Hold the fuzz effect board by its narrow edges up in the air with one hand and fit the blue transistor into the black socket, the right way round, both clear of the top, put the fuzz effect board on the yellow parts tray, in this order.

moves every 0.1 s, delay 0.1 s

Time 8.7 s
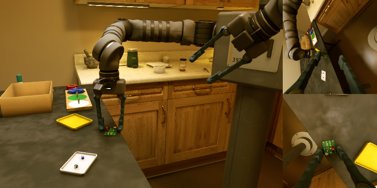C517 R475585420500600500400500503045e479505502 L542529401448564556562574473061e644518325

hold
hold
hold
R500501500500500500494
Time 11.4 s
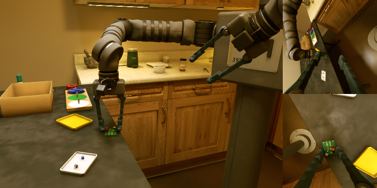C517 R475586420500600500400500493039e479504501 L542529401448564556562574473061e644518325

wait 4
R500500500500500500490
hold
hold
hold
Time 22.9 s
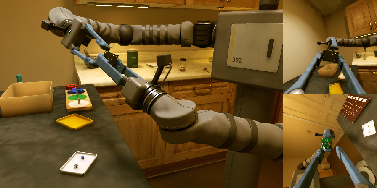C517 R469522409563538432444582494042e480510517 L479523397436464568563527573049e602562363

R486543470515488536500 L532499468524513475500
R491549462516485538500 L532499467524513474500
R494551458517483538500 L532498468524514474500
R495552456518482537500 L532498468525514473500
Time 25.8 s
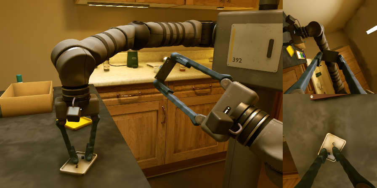C517 R462585375500600500407500463017e496509450 L513522363434465567552415506049e637554338

R500501500500500500496
hold
hold
hold
R500501500
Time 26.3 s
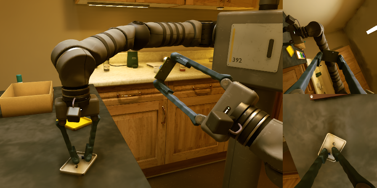C517 R462586375500600500407500463013e496509450 L513522363434465567552415506049e637554338

hold
hold
R500501500500500500497
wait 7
R499494501500504500500
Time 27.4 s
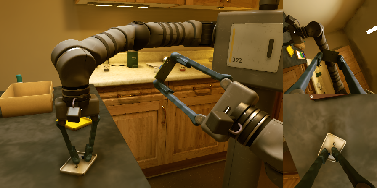C517 R462586375500600500407500463012e496509450 L513522363434465567552415506049e637554338

R499488503500510500500
R498486508500524500500
R498490512500536500500
R498497514500541500500
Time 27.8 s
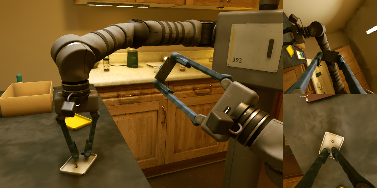C517 R461582377500600500401500484012e494506453 L513522363434465567552415506049e637554338

R499501513500538500500
R499504509500527500500
R499506505500516499500
R500505502500508499500
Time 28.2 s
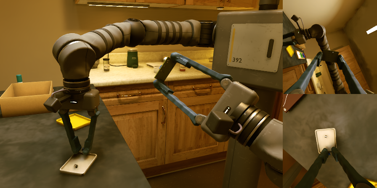C517 R461583380500600500401500517012e492506457 L513522363434465567552415506049e637554338

hold
R500501500500501500500
hold
hold
R501501500
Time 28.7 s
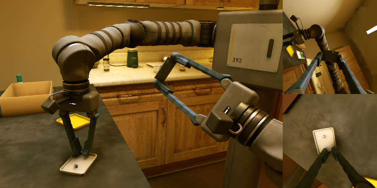C517 R461584381500600500402500522012e492507457 L513522363434465567552415506049e637554338

hold
hold
R500501500
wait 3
R500500500500500500506
hold
hold
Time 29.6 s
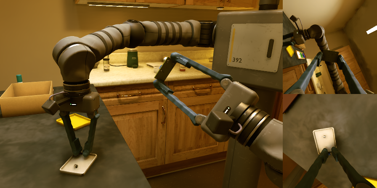C517 R461584381500600500402500521012e491507457 L513522363434465567552415506049e637554338

hold
hold
hold
R500499500
R500497500
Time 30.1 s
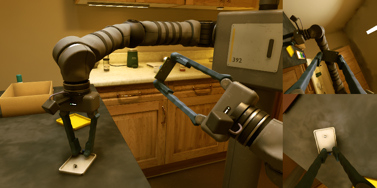C517 R461584380500600500402500521018e491507457 L513522363434465567552415506049e637554338

R500494500
R500491500
R501491500500492501500
R502494501499478502500
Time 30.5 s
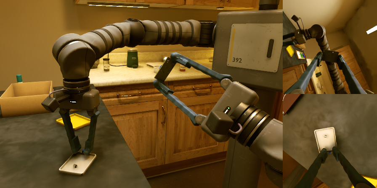C517 R461582381500600500402500521018e491506458 L513522363434465567552415506049e637554338

R503497501498462504500
R503498501498450505500
R504499501499444506500
R504499501500442506500
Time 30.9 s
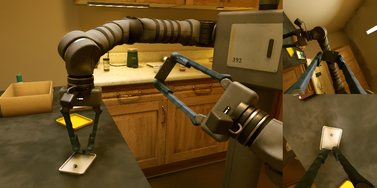C517 R462581381495600497404495471018e489504462 L513522363434465567552415506049e637554338

R504499501500441507500
R505499500501440507500
R505499501502442508500
R505500500503446508500
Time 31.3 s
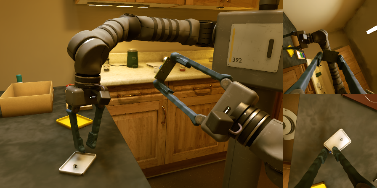C517 R463580381491599493437489423018e488502465 L513522363434465567552415506049e637554338

R503501500502458507500
R502504500501474504500
R501507501
R500508500
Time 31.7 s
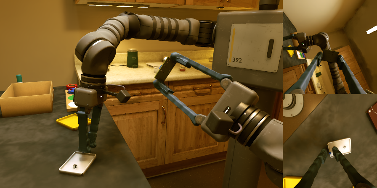C517 R464581381488599490478488403018e487500468 L513522363434465567552415506049e637554338

R500507500
hold
hold
hold
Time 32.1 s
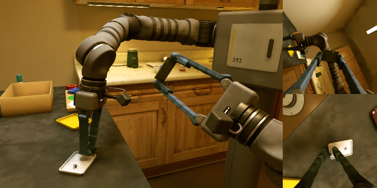C517 R464583381488599490479488403018e487501468 L513522363434465567552415506049e637554338

R500502500500500500496
R499505500500499500500
R499506500
R499506500
hold
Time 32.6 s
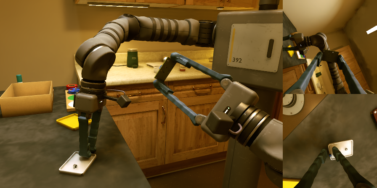C517 R464585381488599490480488403014e487502468 L513522363434465567552415506049e637554338

hold
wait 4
R500500500500500500495
hold
hold
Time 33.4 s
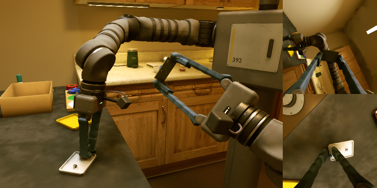C517 R464585381488599490480488403013e487502468 L513522363434465567552415506049e637554338

hold
hold
hold
R500500500500500500495
hold
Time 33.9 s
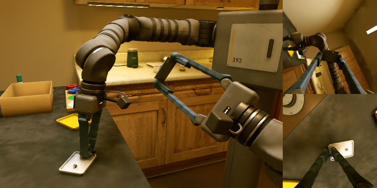C517 R464585381488599490480488403008e487502468 L513522363434465567552415506049e637554338

hold
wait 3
R500489500 L498500502
R500476501500501500500 L496500504
R500460504499509500500 L494500506
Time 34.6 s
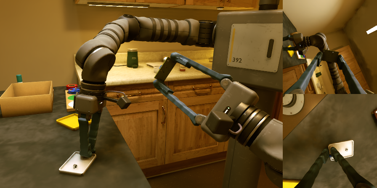C517 R464585381488599490480488403006e487502468 L513522363434465567552415506049e637554338

R499450507499519499500 L493500507
R498450511498530499500 L492500509
R498455514498538498500 L491500510
R497462516497543499500 L489500512
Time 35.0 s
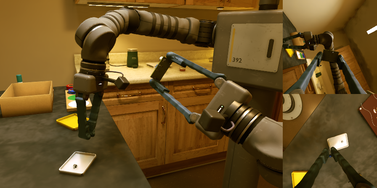C517 R464570383487599491464486408006e486494470 L511522365435465567552415506049e635554339

R497466516496545499500 L488499514
R497469517496545500500 L485499516
R497471517495546500500 L484500517
R498472517495546500500 L483500518
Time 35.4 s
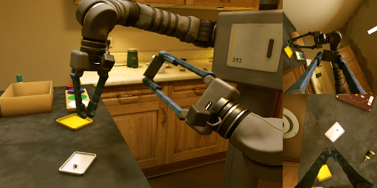C517 R463557389484598494420483442006e486486475 L506522370435465567552415506049e630555341

R497472517495546500500 L482501519
R497473516494545501500 L482500519
R497473516494545501500 L481500520
R497474516494545502500 L481500520
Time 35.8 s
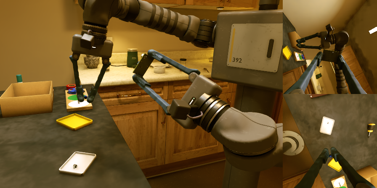C517 R462549394481598497403481484006e486483478 L501522375435465567552415506049e626556343

R498474516494545502500 L482500520
R497475517493545502500 L482500520500499500500
R498475517493545503500 L482500519
R497475517493545503500 L481500520
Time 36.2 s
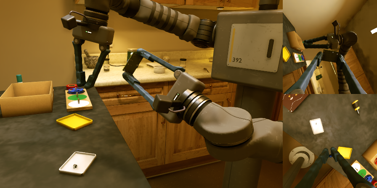C517 R461541399478598500408480535006e486479482 L495522382435465567552415506049e620556345

R498475516492545503500 L481500519
R498475516492545504500 L482500520
R498476516492545504500 L482500520
R498475515491545505500 L482500520
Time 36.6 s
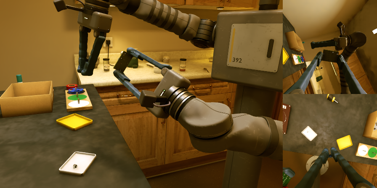C517 R460533404476597503438482577006e487476485 L489522388434465567552415506049e614557349

R498476515491544505500 L482500519
R498476515491544505500 L482500518
R499476515490544505500 L484500518
R500477514490544506500 L486500515
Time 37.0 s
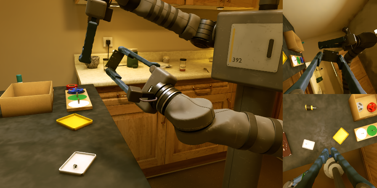C517 R459524409472596506484490598006e488473488 L483522395434465567552415506049e609557353

R501477513490544506500e502495504 L488500514
R502478511489544506500 L489500511
R504479509489543506500 L490500510
R510485501490538506500 L492500509
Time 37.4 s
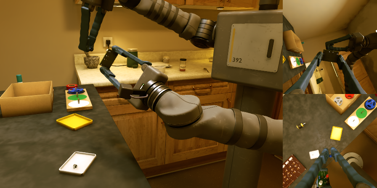C517 R459517414470595509534502594006e488471490 L479522399434465567552415506049e604556356

R517491492492531505500 L494500507
R519500485496520504500 L494500506
R518505483498511502500 L495500505
R513505487 L496500504
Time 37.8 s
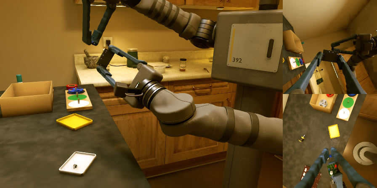C517 R463513413468594511566514574006e489469487 L476522402434465567552415506049e602556357

hold
hold
hold
hold
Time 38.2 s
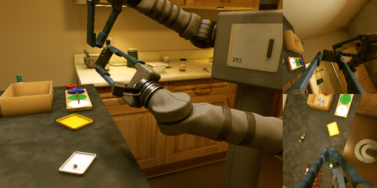C517 R467514409468594512569515571006e490470484 L475522403434465567552415507049e601556358

R508506503
R515511505
R519513502500499500500
R517510496
R511506494
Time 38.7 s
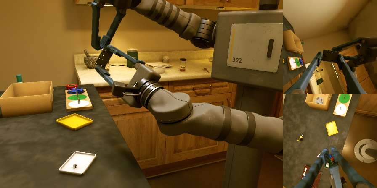C517 R470517410467594511568515571006e489471485 L475522403434465567552415507049e601556358

hold
hold
hold
R500501500
R501501499
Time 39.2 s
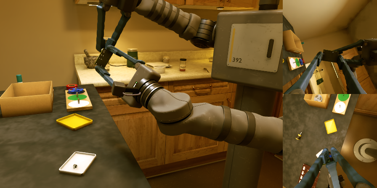C517 R473518409468594511568515572006e489472484 L475522403434465567552415507049e601556358

hold
R502501498
R503502497
R503502497
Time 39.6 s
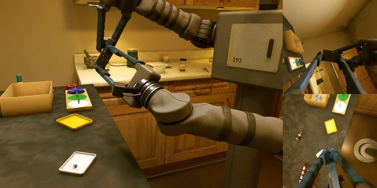C517 R473519409468594511568515572006e489472484 L475522402434465567552415506049e601556358

R504502496
R504502496
R505502496
R504503496
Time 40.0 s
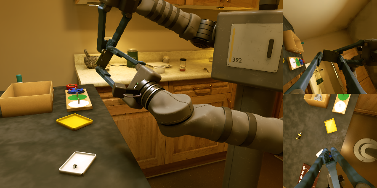C517 R474519408467594511568515572006e489472483 L476523402434465567552415506049e601556358

R504502497
hold
hold
R501500500
R499499502
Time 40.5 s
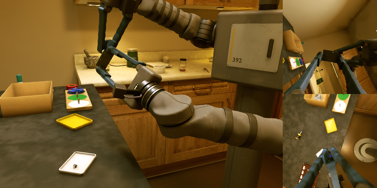C517 R474519408467594511568515572006e489472482 L476523402434465567552415506049e602556358

R498499504
R498499504
R498499503
hold
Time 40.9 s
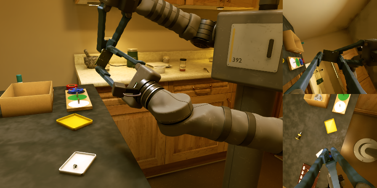C517 R474519409468594511568515572006e489472483 L475523403434465567552415506049e601556358

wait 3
R501500500
hold
hold
R502500499
hold
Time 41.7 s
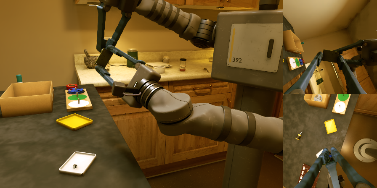C517 R473519409467594511568515572006e489472484 L475522403434465567552415506049e601556358

R502501498
R502501498
hold
hold
hold
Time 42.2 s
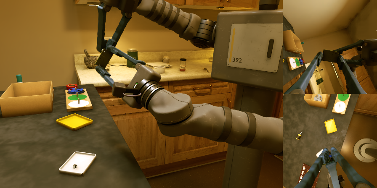C517 R474519409467594511568515572006e489472483 L476522402434465567552415506049e601556358

R500500501
R499499502
R498498502
hold
R499498501
hold
